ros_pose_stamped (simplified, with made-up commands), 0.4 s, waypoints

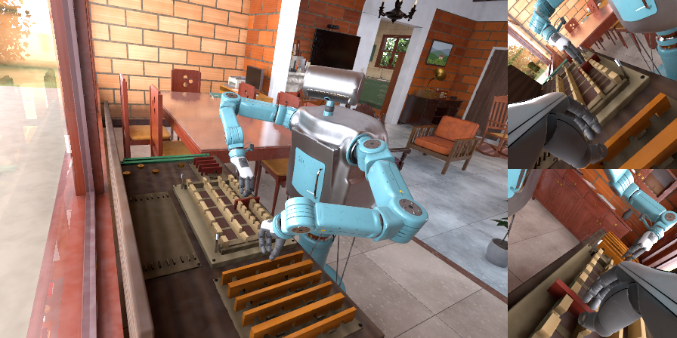R 440 -14 63, 0 1 -100, -1 100 1, 13, tips 14 33 124, 24 61 125, 6 61 125. L 514 315 56, 0 0 -100, 0 100 0, 16, tips 15 -31 124, 24 -62 125, 7 -63 125. Base. Camera 907 827 586, -47 -79 -40, -88 46 13
right_pose: {position: {x: 0.4395, y: -0.0138, z: 0.0631}, orientation: {x: -0.006, y: 1.000, z: 0.004, w: 0.002}}
right_gripper: {position: 0.0133}
right_thumb: {thumb_x: 0.0142, thumb_y: 0.0326, thumb_z: 0.1241}
right_index: {index_x: 0.0237, index_y: 0.0610, index_z: 0.1253}
right_middle: {middle_x: 0.0060, middle_y: 0.0609, middle_z: 0.1253}
left_pose: {position: {x: 0.5136, y: 0.3148, z: 0.0561}, orientation: {x: 0.001, y: 1.000, z: -0.001, w: 0.001}}
left_gripper: {position: 0.0164}
left_thumb: {thumb_x: 0.0149, thumb_y: -0.0309, thumb_z: 0.1242}
left_index: {index_x: 0.0241, index_y: -0.0620, index_z: 0.1253}
left_middle: {middle_x: 0.0068, middle_y: -0.0626, middle_z: 0.1252}
base: {forward: 0.0000, left: 0.0000, turn_left: 0.000}

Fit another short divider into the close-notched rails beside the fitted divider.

right_pose: {position: {x: 0.4511, y: -0.1689, z: 0.0839}, orientation: {x: -0.001, y: 1.000, z: 0.001, w: 0.002}}
right_gripper: {position: 0.0151}
right_thumb: {thumb_x: 0.0151, thumb_y: 0.0314, thumb_z: 0.1241}
right_index: {index_x: 0.0237, index_y: 0.0621, index_z: 0.1253}
right_middle: {middle_x: 0.0060, middle_y: 0.0611, middle_z: 0.1253}
left_pose: {position: {x: 0.5136, y: 0.3144, z: 0.0562}, orientation: {x: 0.001, y: 1.000, z: 0.000, w: 0.001}}
left_thumb: {thumb_x: 0.0151, thumb_y: -0.0308, thumb_z: 0.1239}
left_index: {index_x: 0.0233, index_y: -0.0628, index_z: 0.1253}
left_middle: {middle_x: 0.0067, middle_y: -0.0627, middle_z: 0.1245}
base: {forward: -0.0002, left: 0.0000, turn_left: 0.000}
